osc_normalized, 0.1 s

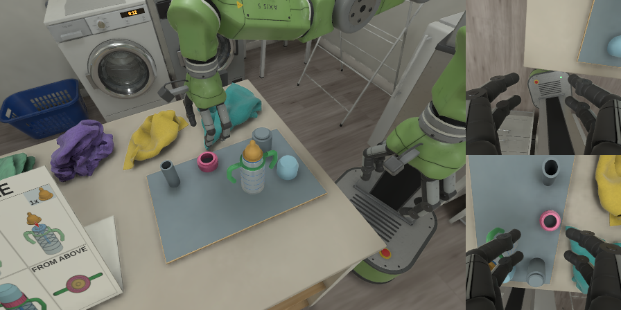R 593 -364 160, 8 -4 -100, -17 -98 2, 62, tips 18 -39 147, 18 39 146, -18 39 146, -18 -39 147. L 453 1 166, 0 -1 -100, -22 -98 1, 67, tips 18 42 147, 18 -41 147, -18 -41 147, -18 42 147. Base. Camera 802 7 563, -38 -51 -77, -75 66 -7

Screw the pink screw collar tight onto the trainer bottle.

[0.008, -0.033, -0.127, 0.014, 0.034, 0.042, 0.02, 0.000, 0.000, 0.000, 0.000, 0.000, 0.000, 0.000, 0.000, 0.000, 0.000, 0.000, 0.000, 0.000, 0.000, 0.000, 0.000, 0.000, 0.000, -0.08, 0.000, 0.000, 0.000, 0.000, 0.000, 0.000, 0.000, 0.000, 0.000, 0.000, 0.000, 0.000, 0.000, 0.000, 0.000]
